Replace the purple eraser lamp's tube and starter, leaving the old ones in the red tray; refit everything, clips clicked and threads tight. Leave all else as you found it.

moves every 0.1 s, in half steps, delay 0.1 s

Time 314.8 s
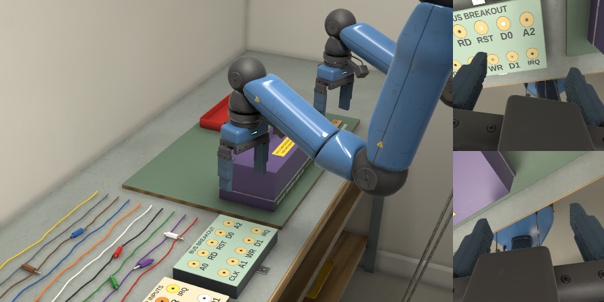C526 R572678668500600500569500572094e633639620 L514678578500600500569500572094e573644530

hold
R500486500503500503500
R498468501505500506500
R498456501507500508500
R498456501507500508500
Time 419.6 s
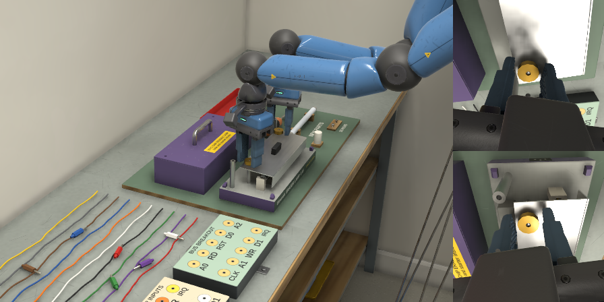C526 R539691666500600500593500464034e617643676 L519691623501600500565499424033e592620595

R500498500500612500500 L502500499501614502500
R500498500500606500500 L502500499500606500500
R502500499500566500500 L500500500500564500500
R502500499500522500500 L500498500500522500500
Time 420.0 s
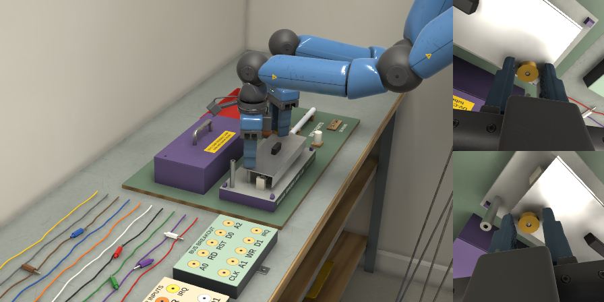C526 R538691666500600500540500408034e617642676 L519691622500600500491500400033e593620594

hold
hold
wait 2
L500502500
hold
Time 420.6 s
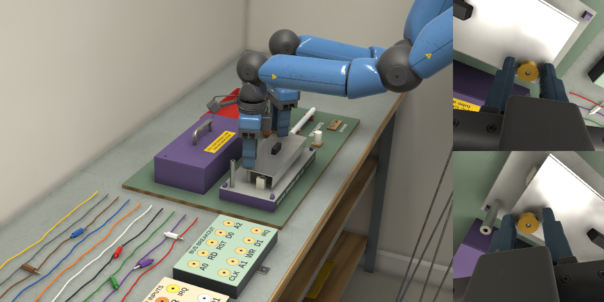C526 R539691666500600500536500407034e617642676 L519691622500600500487500401033e593620594

hold
L502498499
hold
hold
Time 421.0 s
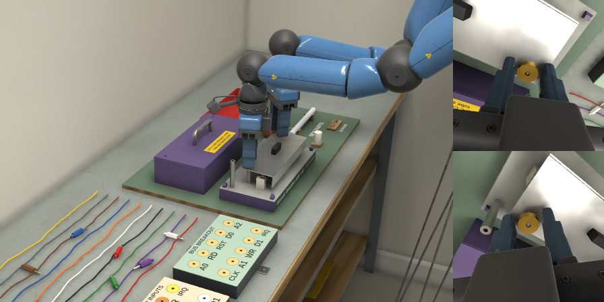C526 R538691666500600500536500407034e617642676 L519691622500600500487500401033e593620594

R500500500500500500466 L500500500500500500467
hold
hold
hold
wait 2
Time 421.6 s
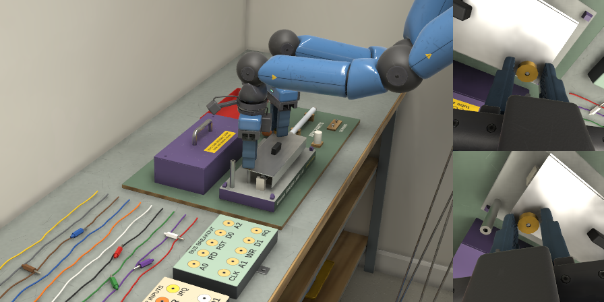C526 R538691666500600500536500407024e617642676 L519691622500600500487500401033e593620594

hold
hold
hold
hold
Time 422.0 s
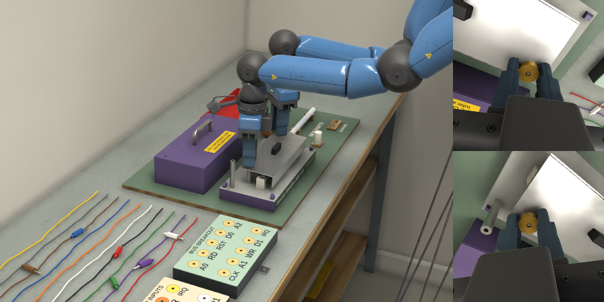C526 R538691666500600500536500407022e617642676 L519691623500600500487500401023e593620594

R502498499500474500500 L502500499500474500500
R502498499500428500500 L502500499500426500500
R502498499500398500500 L502500499500396500500
R502498499500388500500 L502500499500388500500
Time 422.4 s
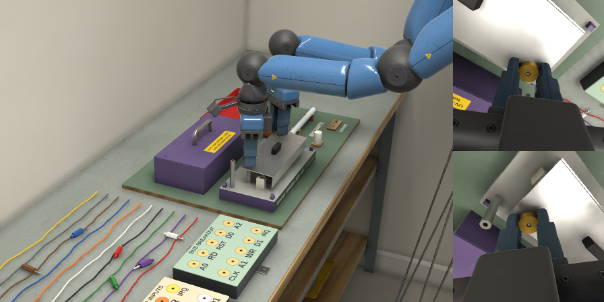C526 R538691666500600500559500419022e617643676 L519691623500600500513500401023e593620594

R502498499500386500500 L502498499500386500500
R502498499500386500500 L502498499500386500500
R502498499500386500500 L502498499500388500500
R502498499500386500500 L502498499500386500500
